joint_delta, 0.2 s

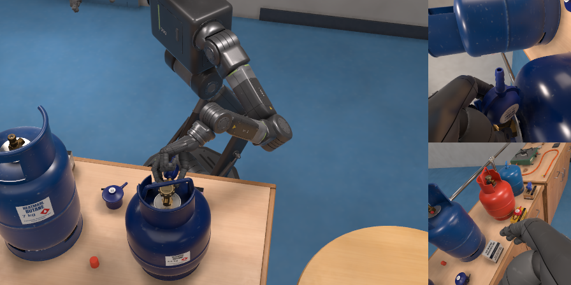R joints 115 31 -50 122 86 -104 141, 330 -24 504, 27 75 -60, 87 -46 -18, 96, tips 15 -12 123, 21 106 124, 4 106 125, -13 107 122, -28 104 102. L joints -1 63 38 114 61 -67 -54, 437 553 296, 58 61 -55, -75 66 -7, 24, tips 15 -28 124, 24 -66 125, 6 -68 125, -10 -40 64, -21 -39 57. Torso joints 385. Camera 948 1391 1621, -40 -51 -76, -80 59 3

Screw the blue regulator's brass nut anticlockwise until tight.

R500501501501501500500500 L506391552507523569487484t504470488i498515495m499518493r500500497l501500498
